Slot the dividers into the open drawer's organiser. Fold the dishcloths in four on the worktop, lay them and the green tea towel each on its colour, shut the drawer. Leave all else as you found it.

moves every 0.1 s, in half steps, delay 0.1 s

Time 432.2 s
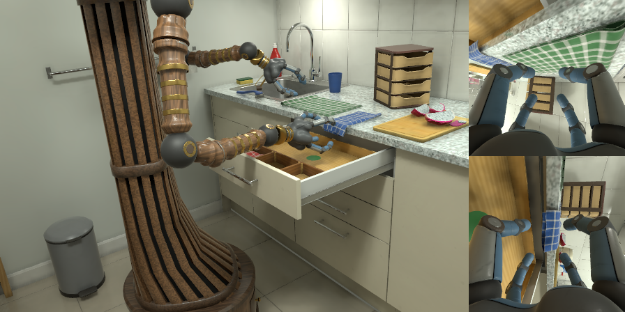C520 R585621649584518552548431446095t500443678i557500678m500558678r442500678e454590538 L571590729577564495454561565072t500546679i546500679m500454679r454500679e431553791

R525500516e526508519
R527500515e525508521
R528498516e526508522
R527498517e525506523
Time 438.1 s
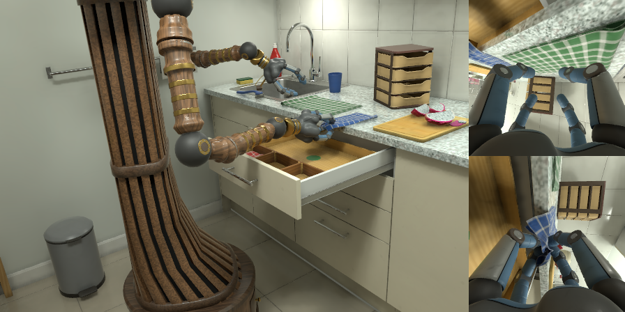C520 R592616654584518552548430446005t500486674i511500672m503511672r490496672e464591540 L571590729577564495454561565072t500546679i546500679m500454679r454500679e431553791

R495498496
hold
hold
hold
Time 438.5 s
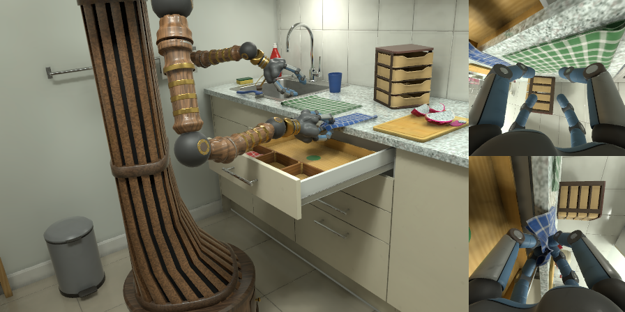C520 R591616654584518552548430446005t500486674i511500672m503511672r490496672e464591540 L571590729577564495454561565072t500546679i546500679m500454679r454500679e431553791

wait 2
R498494499
R497490498499498502500
R495484494496500505500
R493478492495500506500
R492470491496500509500
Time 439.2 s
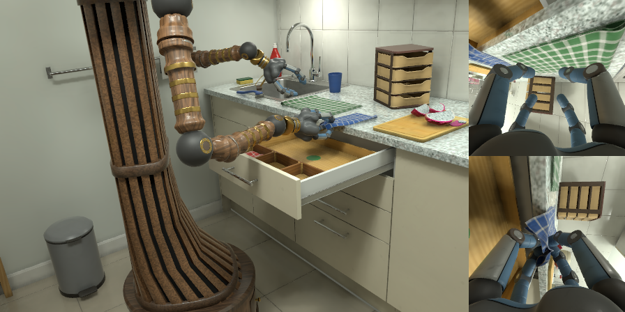C520 R591614653583520552549431447005t500486674i511500672m503511672r489496672e466589537 L571590729577564495454561565072t500546679i546500679m500454679r454500679e431553791

R490462490495500511500
R488454489492500514500e537478470
R487452488489500515500e527484480
R484450488491500513500e519490487
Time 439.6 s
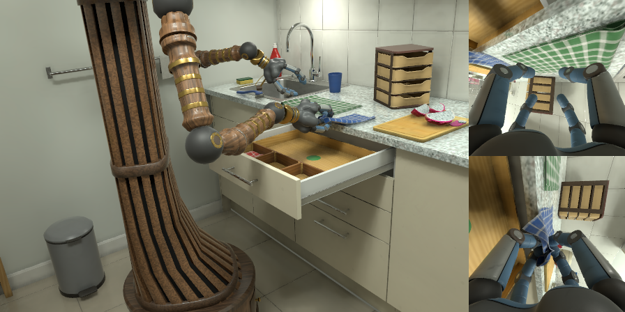C520 R589607652581529551555433451005t500486674i511500672m503511672r490496672e474584529 L571590729577564495454561565072t500546679i546500679m500454679r454500679e431553791

R484450488493500512500e511496495
R484450488493500512500e502502504
R483450485493500510500e496506512
R482450484493500510500e490510517
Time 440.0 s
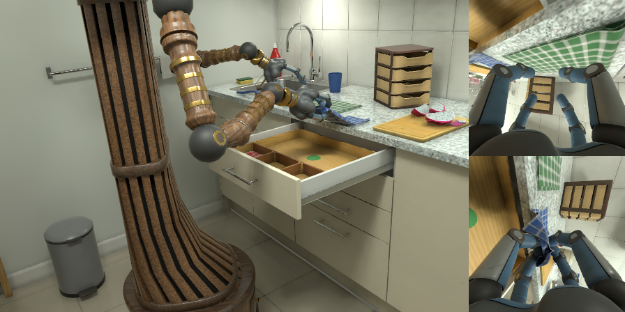C520 R586597649577541549562436455005t500486674i511500672m503511672r490496672e477583527 L571590729577564495454561565072t500546679i546500679m500454679r454500679e431553791

R482450484495500511500e488516526
R485450487493500510500e488520536
R485452489493500510500e491526550
R490450490493502510500e490532565
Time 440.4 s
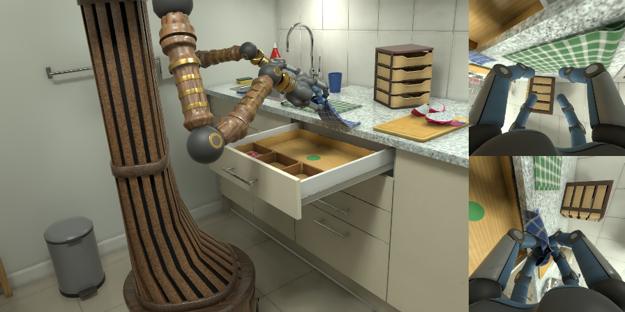C520 R582585646573550546568439459005t500486674i511500672m503511672r490496672e474587535 L571590729577564495454561565072t500546679i546500679m500454679r454500679e431553791

R494450491494502508500e489536586
R498446493496500509500e489538606
R502446494496502509500
R501458496496502505500
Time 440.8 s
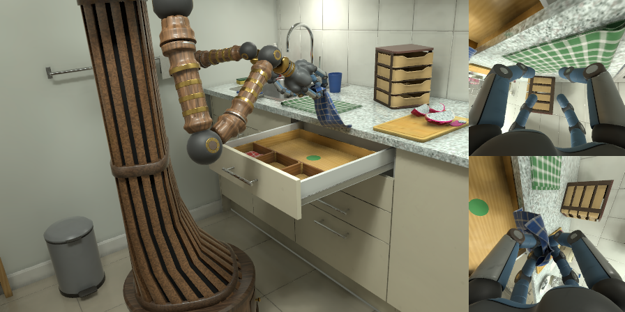C520 R580576645570556545572442461005t500486674i511501672m503511672r490496672e472593549 L571590729577564495454561565072t500546679i546500679m500454679r454500679e431553791

R500476497498502503500
R501486496
R501486496
R502484497498500499500e489510569
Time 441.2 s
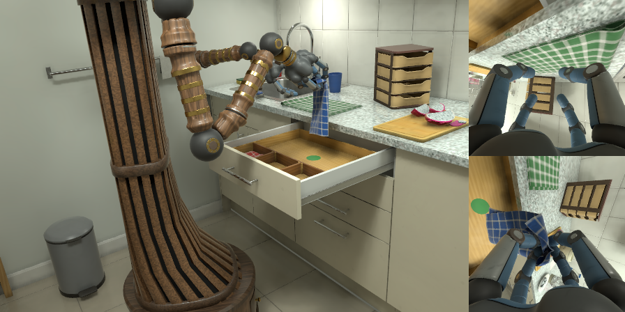C520 R581569644568559543573444462005t500486674i511501672m503511672r490496672e472597566 L571590729577564495454561565072t500546679i546500679m500454679r454500679e431553791

R500486497497500500500e479510589
R492496497498502503500e468508598
R491500496498502503500e458502615
R496492495e459492636
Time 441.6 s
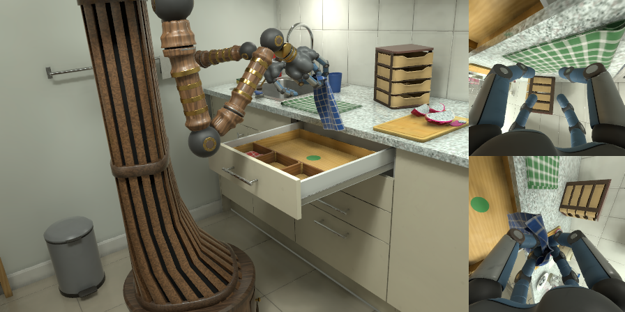C520 R581567644567561542574444463005t500486674i511501672m503511672r490496672e468598581 L571590729577564495454561565072t500546679i546500679m500454679r454500679e431553791

R501480496499500502500e475480643
R504476495496502505500
R507478498495502506500
R514490501495500506500e528480563
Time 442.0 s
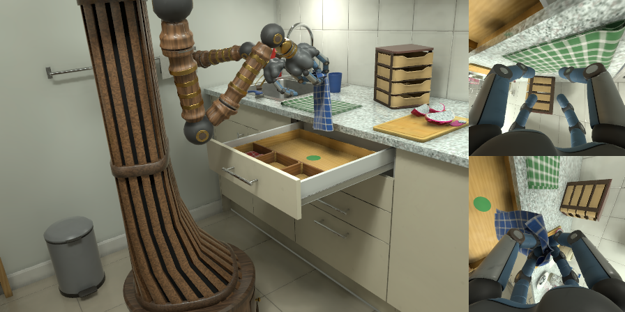C520 R581564643566563542575445464005t500486674i511501672m503511672r490496672e463595609 L570590729577564495454561565072t500546679i546500679m500454679r454500679e431553791

R522506504496500505500
R528520508496502505500
R529524514496502505500
R527526515498500503500
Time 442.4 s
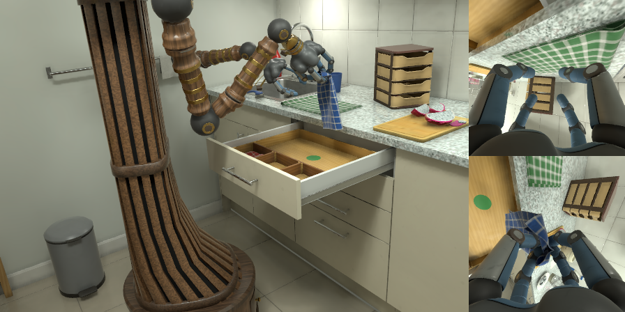C520 R586565645563567539578448465005t500486674i511501672m503511672r490496672e468592619 L571590729577564495454561565072t500546679i546500679m500454679r454500679e431553791

R521522513499500502500
R512516507
R506510502
R501504498500500500500
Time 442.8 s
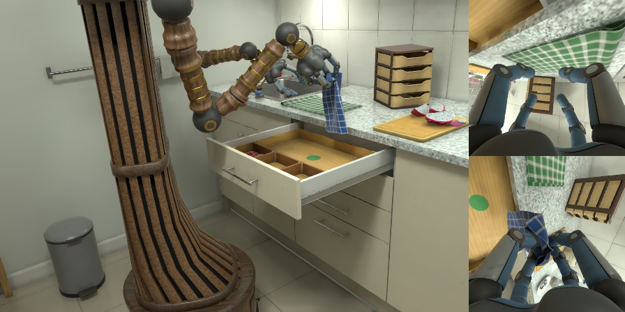C520 R591571648561569538579449466005t500486674i511501672m502511672r490496672e470591622 L571590729577564495454561565072t500546679i546500679m500454679r454500679e431553791

R500500497
hold
hold
hold
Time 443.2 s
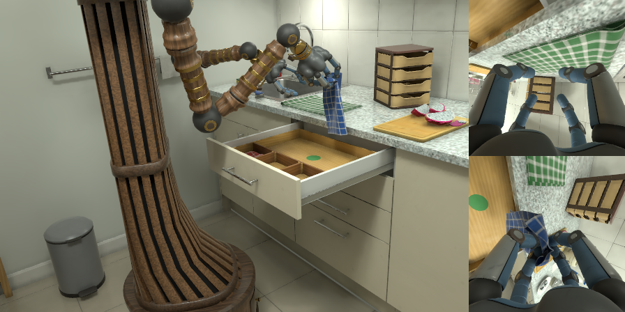C520 R592571648561569538579449466005t500486674i511501672m502511672r490496672e470591622 L571590729577564495454561565072t500546679i546500679m500454679r454500679e431553791

hold
hold
hold
hold
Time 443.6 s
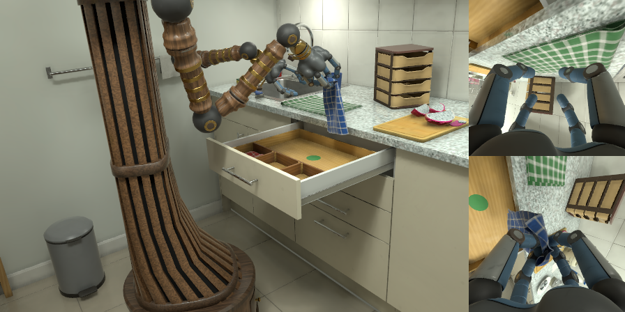C520 R592571648561569538579449466005t500486674i511501672m503511672r490496672e470591622 L571590729577564495454561565072t500546679i546500679m500454679r454500679e431553791

hold
hold
hold
hold
